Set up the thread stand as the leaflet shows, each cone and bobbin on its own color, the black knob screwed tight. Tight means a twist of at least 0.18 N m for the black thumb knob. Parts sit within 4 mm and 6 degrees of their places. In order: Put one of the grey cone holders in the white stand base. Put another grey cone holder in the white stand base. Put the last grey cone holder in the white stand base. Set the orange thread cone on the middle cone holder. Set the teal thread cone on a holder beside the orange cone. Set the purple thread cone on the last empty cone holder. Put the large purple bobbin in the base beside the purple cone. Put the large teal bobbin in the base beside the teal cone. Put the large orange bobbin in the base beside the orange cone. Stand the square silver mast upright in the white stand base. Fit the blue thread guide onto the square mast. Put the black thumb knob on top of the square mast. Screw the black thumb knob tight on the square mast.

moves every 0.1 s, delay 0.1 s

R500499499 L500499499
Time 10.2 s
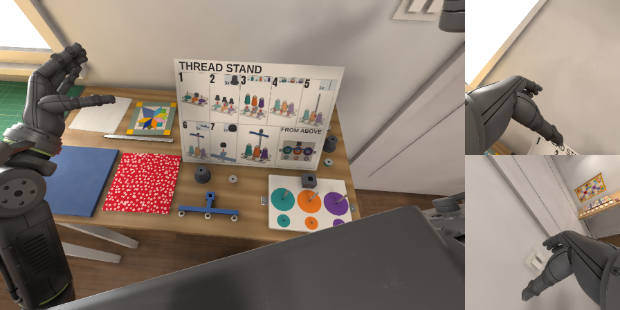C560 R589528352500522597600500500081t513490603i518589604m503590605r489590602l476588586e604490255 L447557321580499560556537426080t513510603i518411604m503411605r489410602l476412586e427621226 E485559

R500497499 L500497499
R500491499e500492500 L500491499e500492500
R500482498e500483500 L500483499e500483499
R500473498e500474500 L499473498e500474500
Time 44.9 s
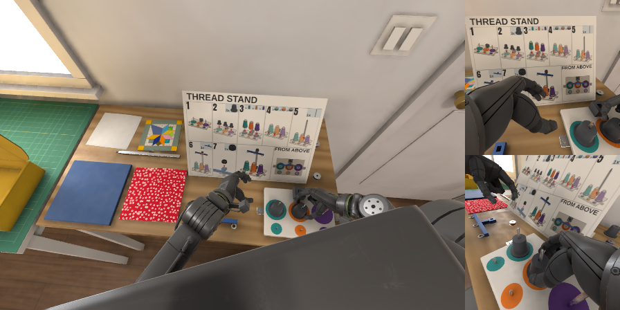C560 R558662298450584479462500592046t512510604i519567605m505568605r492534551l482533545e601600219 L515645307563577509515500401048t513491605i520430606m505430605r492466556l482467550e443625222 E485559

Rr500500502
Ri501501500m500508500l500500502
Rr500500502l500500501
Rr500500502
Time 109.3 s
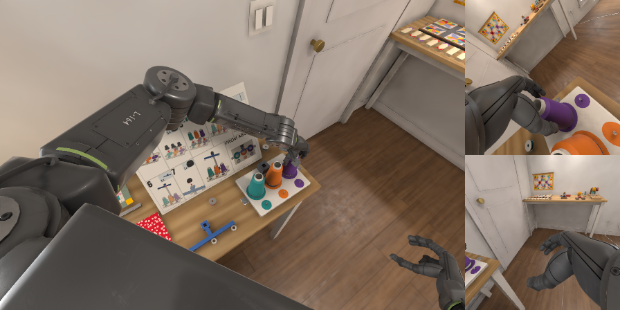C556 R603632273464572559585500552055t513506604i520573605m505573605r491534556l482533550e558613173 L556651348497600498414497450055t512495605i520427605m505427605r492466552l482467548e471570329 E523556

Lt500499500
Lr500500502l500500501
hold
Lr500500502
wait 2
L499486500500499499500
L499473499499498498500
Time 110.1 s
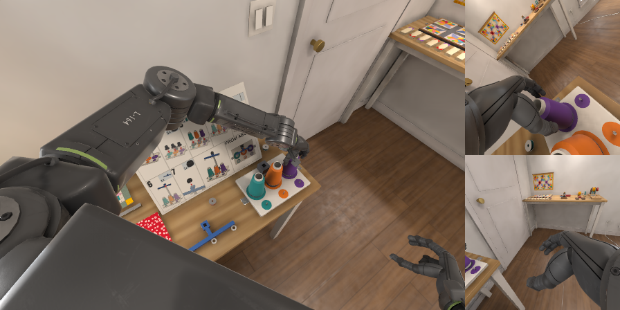C556 R603632273464572559585500552055t513506604i520573605m505573605r491534556l482533550e558613173 L556651347497600498414497450055t512495605i520427605m506427605r492466556l482467550e471569329 E523556

L499461497497495495500
L498457492494491493500e480482507
L497460487491488490500e477487506
L496465484489485488500
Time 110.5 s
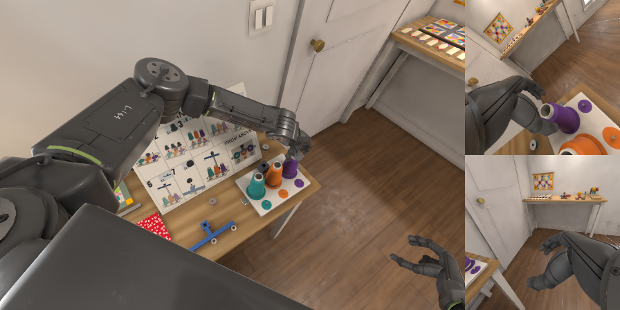C556 R603632273464572559585500552055t513506604i520573605m505573605r491534556l482533550e558613173 L556642347501600496416499446055t512495605i520427605m506427605r492466556l482467550e467566330 E523556

L495471481488483487500
L495474480488482486500
L494476479488482486500
L494477478488482486500
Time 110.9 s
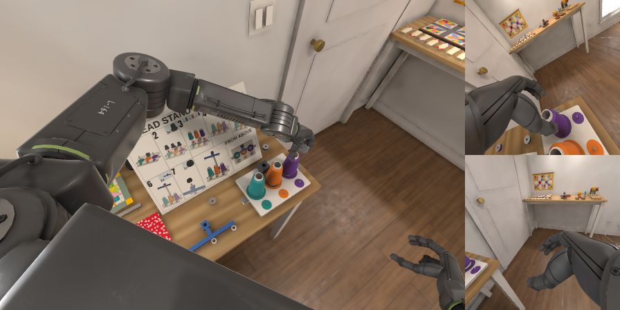C556 R603632273464572559585500552055t513506604i520573605m505573605r491534556l482533550e558613173 L555631341517597485428502431055t512495605i520427605m506427605r492466556l482467550e457566331 E523556

L495478477488482486500
L495480476488482485500
L497483473488483484500
L499484471489483484500
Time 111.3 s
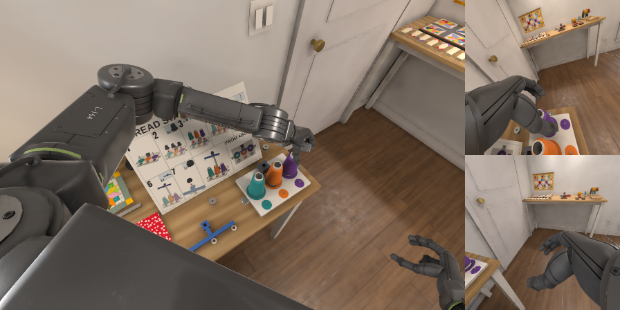C556 R603632273464572559585500552055t513506604i520573605m505573605r491534556l482533550e558613173 L554624334535591478442502418055t512495605i520427605m506427605r492466556l482467550e450571329 E523556

L501485470489483484500e488527489
L502486470490484484500e492526489
L502490478492488488500
hold
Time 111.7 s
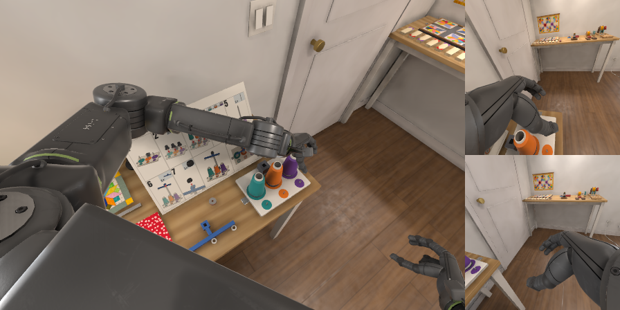C556 R603632273464572559585500552055t513506604i520573605m505573605r491534556l482533550e558614173 L555620326551583476456501410055t512495605i520427605m506427605r492466556l482467550e448577327 E523556

L500497494
hold
hold
hold
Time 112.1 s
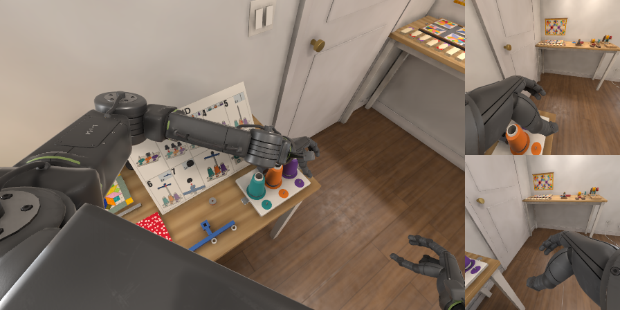C556 R603632273464572559585500552055t513506604i520573605m505573605r491534556l482533550e558614173 L556619323558578476462500408055t512495605i520427605m506427605r492466556l482467550e447580326 E523556

hold
B502497506
B506492518
B510487533
B515482546
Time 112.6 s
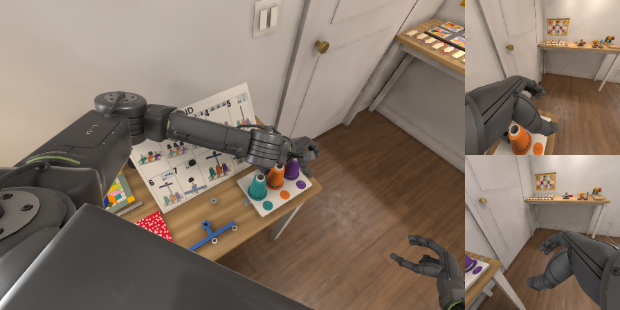C556 R604631273464572559585500552055t513506604i520573605m505573605r491534556l482533550e558614173 L556619323558578476462500408055t512495605i520427605m506427605r492466556l482467550e449580327 E523556

B519477557
B522473566
B524470573
B526469578
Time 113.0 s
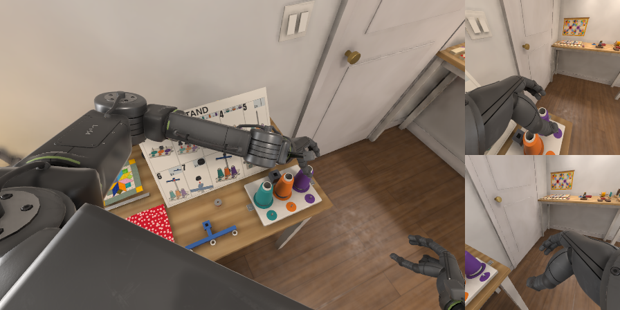C556 R603632273464572559585500552055t513506604i520573605m505573605r491534556l482533550e558614173 L556619323558578476462500408055t512495605i520427605m506427605r492466556l482467550e447580326 E523556

B527468581
B527468581
B526469578
B524472572
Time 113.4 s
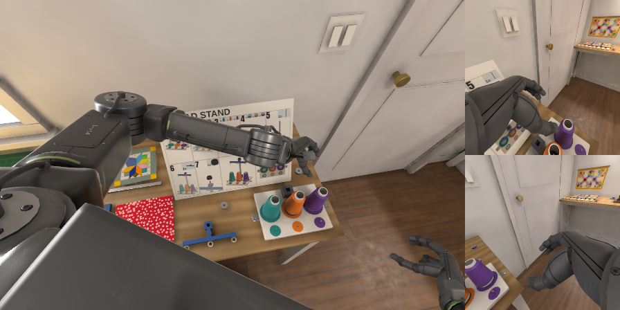C556 R603632273464572559585501552055t513506604i520573605m505573605r491534556l482533550e558614173 L556619323558578476461500408055t512495605i520427605m506427605r492466556l482467550e447580326 E523556

B521475564
B517478554
B513483543
B509488530
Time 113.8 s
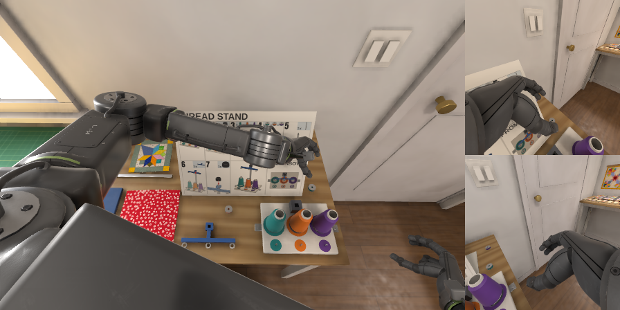C556 R603632273464572559585501552055t513506604i520573605m505573605r491534556l482533550e558613173 L555619323558578476462500408055t512495605i520427605m506427605r492466556l482467550e446580325 E523556

B505494516
hold
hold
hold
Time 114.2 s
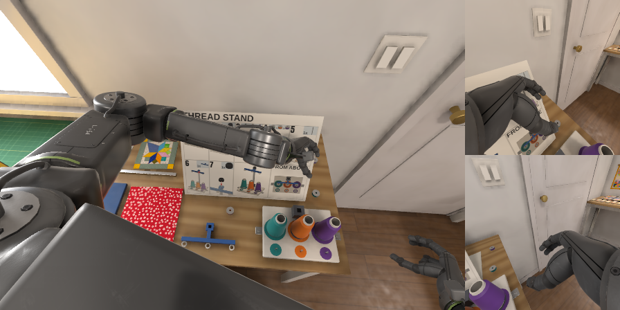C556 R603632273464572559585500552055t513506604i520573605m505573605r491534556l482533550e558613173 L556619323558578476461500408055t512495605i520427605m506427605r492466556l482467550e447580325 E523556

hold
hold
hold
Rt500498500i499503500m500495498
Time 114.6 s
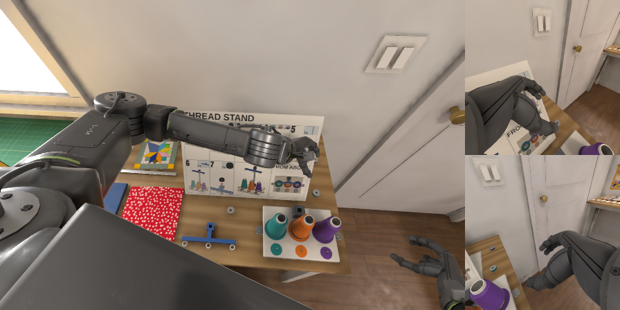C556 R603632273464572559585500552055t513506604i520573605m505573605r491534556l482533550e558614173 L556619323558578476461500408055t512495605i520427605m506427605r492466556l482467550e447580326 E523556

Rt500493500i497509500m499481490
Rt500487500i495513500m499466472
Rt500486499i495513499m500470465
Ri496508498m501483471
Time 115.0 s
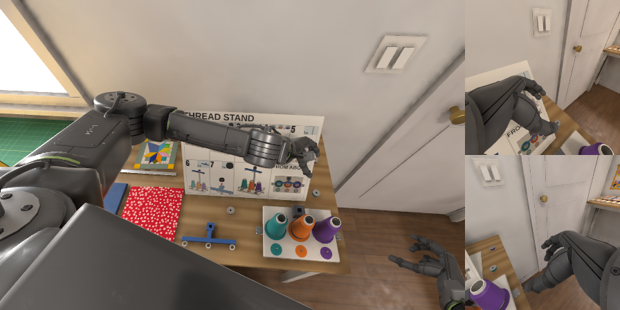C556 R603632273464572559585500552056t513496605i516584605m504546588r491534556l482533550e558614173 L556619323558578476461500408055t512495605i520427605m506427605r492466556l482467550e447580326 E523556

Ri497503499m501495482
hold
Rm500500496
R499500502t500502501i500496501m500500498
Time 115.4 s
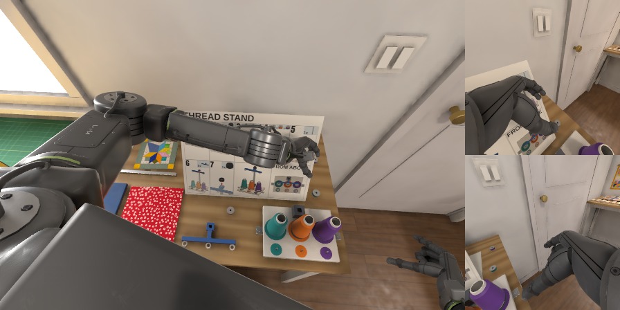C556 R603632273464572559585500552060t513490603i513588604m505537564r491534556l482533550e558614173 L556619323558578476462500408055t512495605i520427605m506427605r492466556l482467550e447580326 E523556

R498504512501497503500t500508501i500490501
R496510525503494505500t500511501i500489501
R495516540504490509500t500511500i500488500
R493520552505488510500t500508500i500488500
